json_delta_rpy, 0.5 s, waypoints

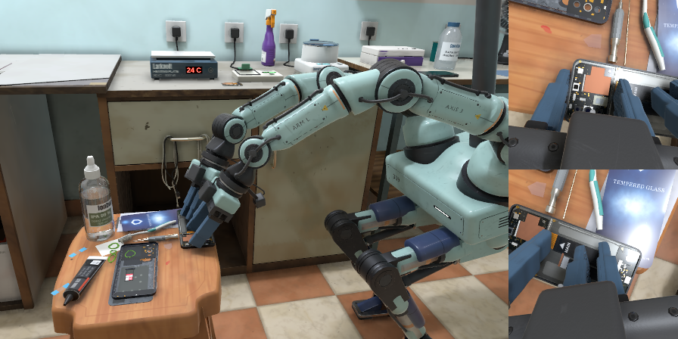R 635 1 512, 46 25 -85, 50 -87 2, 13. L 630 89 513, 58 0 -82, 1 -100 0, 52. Camera 693 821 984, -23 -89 -40, -97 23 4

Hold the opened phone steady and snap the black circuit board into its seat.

{"right": {"position": {"x": -0.7, "y": 0.1, "z": -4.9}, "rotation": {"roll": -0.6, "pitch": 0.5, "yaw": -0.1}}, "left": {"position": {"x": 1.0, "y": 0.3, "z": 6.6}, "rotation": {"roll": 0.2, "pitch": 0.3, "yaw": 0.2}, "grip": 0.53}}
